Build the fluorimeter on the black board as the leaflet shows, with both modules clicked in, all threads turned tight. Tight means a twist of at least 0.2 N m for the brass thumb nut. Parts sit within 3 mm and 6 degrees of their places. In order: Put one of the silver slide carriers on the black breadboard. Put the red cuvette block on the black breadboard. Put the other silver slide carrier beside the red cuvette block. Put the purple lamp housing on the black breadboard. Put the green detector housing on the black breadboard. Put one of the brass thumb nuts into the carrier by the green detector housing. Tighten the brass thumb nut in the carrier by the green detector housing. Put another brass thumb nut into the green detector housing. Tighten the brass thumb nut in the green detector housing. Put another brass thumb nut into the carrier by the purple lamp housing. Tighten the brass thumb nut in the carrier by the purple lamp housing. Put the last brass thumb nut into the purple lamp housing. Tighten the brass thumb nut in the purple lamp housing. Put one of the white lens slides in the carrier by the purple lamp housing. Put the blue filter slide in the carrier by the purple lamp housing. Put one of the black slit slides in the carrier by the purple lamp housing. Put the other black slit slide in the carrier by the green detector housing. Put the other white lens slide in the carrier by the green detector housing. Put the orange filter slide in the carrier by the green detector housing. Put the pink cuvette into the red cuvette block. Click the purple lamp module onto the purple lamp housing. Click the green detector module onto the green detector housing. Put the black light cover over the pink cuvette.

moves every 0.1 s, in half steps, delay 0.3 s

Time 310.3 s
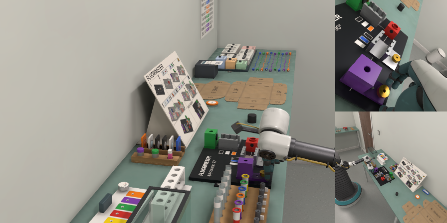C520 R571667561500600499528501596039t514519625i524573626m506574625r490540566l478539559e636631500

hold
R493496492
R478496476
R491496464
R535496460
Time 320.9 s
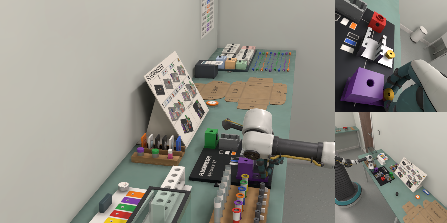C520 R569668561500600500560500580014t510532624i524562625m506560624r490542556l478542551e626624502

hold
R502496499t508515496i498492498m500494498
R504496500t499500500i500500499m500501500
Rt499498500i500502500m500503500
R504496498500496500500t500496500i500504500m500504500
R503496496500460500500t502495499i500506500m500506500r500498502l500499501
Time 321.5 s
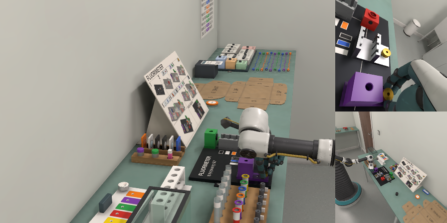C520 R570668561500600500565500576015t510531624i524562626m506560625r490543556l478542550e624622503

R503498496500418500500t505495500m500505501r500499504l500499503
R504498495500388500500t505498501i500502500r500497505l501498506
R504496498501388502500t503500501r500499506l500499504
R502494499501422502500m500501500
R501496497t501501500r500501503l500500502
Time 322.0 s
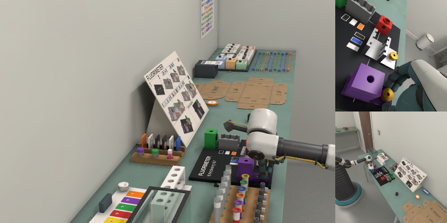C520 R570668561500600499538500593029t512524624i524569625m506567625r490541558l478541553e629626501

R498496496500492500500r500500502
Rr500500502
Rr500500502l501500502
Rt500506500i500494500m500495500l501499502
R502496499r500500501
